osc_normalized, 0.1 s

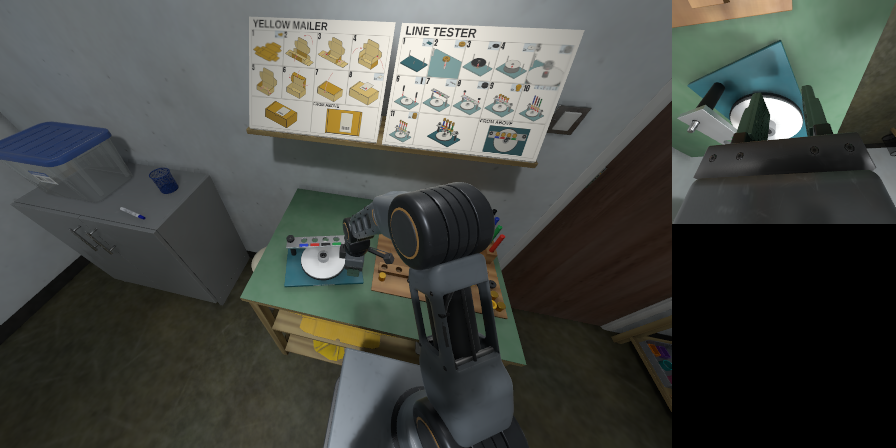R 432 218 106, -1 1 -100, -100 -7 1, 42. Base. Camera 17 184 773, 65 15 -74, 22 -98 0

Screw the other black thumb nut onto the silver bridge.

[-0.008, -0.147, -0.014, -0.009, -0.008, 0.076, 0.11, 0.000, 0.000, 0.000]
